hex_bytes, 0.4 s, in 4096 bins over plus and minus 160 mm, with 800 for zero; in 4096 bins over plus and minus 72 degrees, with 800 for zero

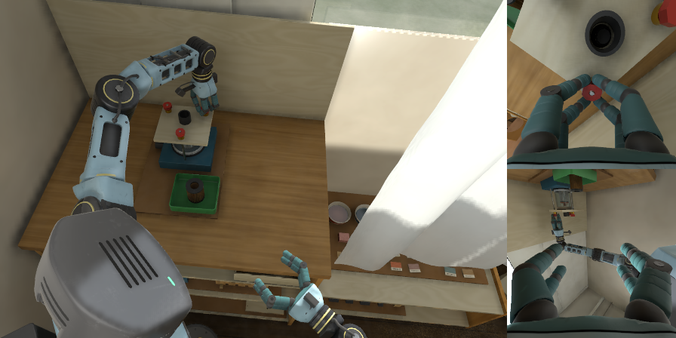R 92 832 274, -71 0 70, -70 0 -71, 80, tips 19 -48 131, 19 48 131, -19 48 131, -19 -48 131. L -113 851 821, 0 100 0, -60 0 80, 1, tips 19 8 131, 19 -9 132, -19 -8 131, -19 10 132. Base. Camera 1052, 4 82 57, 100 -5 0

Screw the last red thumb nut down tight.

80080080080080080048A8008008008008008008008008008008008008017FC7FD7F8802C60FFF8006EF7568009946DA8009886DC8006726DD800800800
